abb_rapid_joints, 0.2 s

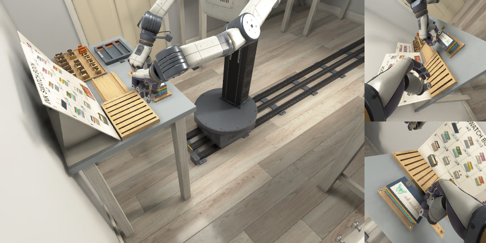R joints 50 13 -50 96 21 -91 45, 604 -19 856, 1 -1 -100, 99 12 0, 3, tips 18 33 107, 19 58 108, 7 44 66, -10 42 59, -22 41 53. L joints 79 15 -38 28 86 -91 -101, 731 169 938, 27 -17 -95, 23 97 -11, 13, tips 15 -33 125, 24 -60 125, 7 -61 126, -10 -40 66, -21 -39 60. Torso joints 624. Base. Camera 1077 716 1467, -46 -51 -72, -69 72 -6
T_ROB_R: MoveAbsJ [50.4,13.0,-50.1,95.6,20.9,-91.4,44.6], vmax, fine, tool0;
T_ROB_R: g_MoveTo 3.5;
T_ROB_R: Set_thumb [17.5,32.9,106.6];
T_ROB_R: Set_index [18.6,58.5,107.9];
T_ROB_R: Set_middle [6.5,44.4,66.2];
T_ROB_R: Set_ring [-10.2,41.7,59.0];
T_ROB_R: Set_little [-21.6,40.5,53.5];
T_ROB_L: MoveAbsJ [78.6,15.0,-37.9,27.7,86.2,-90.6,-101.5], vmax, fine, tool0;
T_ROB_L: g_MoveTo 13.2;
T_ROB_L: Set_thumb [14.7,-32.7,124.7];
T_ROB_L: Set_index [24.1,-60.5,125.1];
T_ROB_L: Set_middle [6.5,-61.2,125.6];
T_ROB_L: Set_ring [-9.7,-39.8,66.2];
T_ROB_L: Set_little [-21.2,-38.7,59.9];
Set_torso [623.9];
Set_base [0.0,0.0,0.0];

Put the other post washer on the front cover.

T_ROB_R: MoveAbsJ [50.1,12.9,-50.2,95.2,20.6,-90.9,44.6], vmax, fine, tool0;
T_ROB_R: g_MoveTo 0.0;
T_ROB_R: Set_thumb [17.5,35.1,104.9];
T_ROB_R: Set_index [19.2,54.6,105.9];
T_ROB_R: Set_middle [6.5,44.5,66.2];
T_ROB_R: Set_ring [-10.4,41.9,58.8];
T_ROB_R: Set_little [-21.1,40.5,53.3];
T_ROB_L: MoveAbsJ [78.6,15.1,-37.9,27.8,86.2,-90.6,-101.5], vmax, fine, tool0;
T_ROB_L: g_MoveTo 13.6;
T_ROB_L: Set_thumb [14.7,-32.5,124.7];
T_ROB_L: Set_ring [-9.7,-39.8,66.3];
T_ROB_L: Set_little [-21.0,-38.7,59.9];
Set_base [-0.1,0.0,0.0];
